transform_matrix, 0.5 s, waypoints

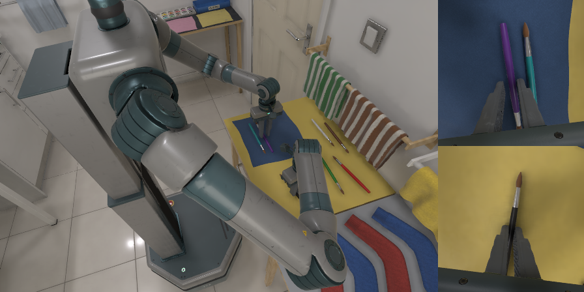R 476 -208 772, 1 0 -100, 98 18 0, 9. L 485 102 784, 0 0 -100, -100 2 0, 22. Base. Camera 132 -585 1641, 12 63 -77, 95 -30 -9
right matrix: -0.178 0.984 0.005 0.476 0.984 0.178 -0.002 -0.208 -0.003 0.005 -1.000 0.772; gripper: 0.009
left matrix: -0.016 -1.000 -0.003 0.485 -1.000 0.016 0.005 0.102 -0.005 0.004 -1.000 0.784; gripper: 0.022
base: 0.000 0.000 0.000

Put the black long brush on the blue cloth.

right gripper: 0.008
left matrix: -0.007 -0.995 0.100 0.535 -1.000 0.007 0.005 0.083 -0.006 -0.100 -0.995 0.814; gripper: 0.026
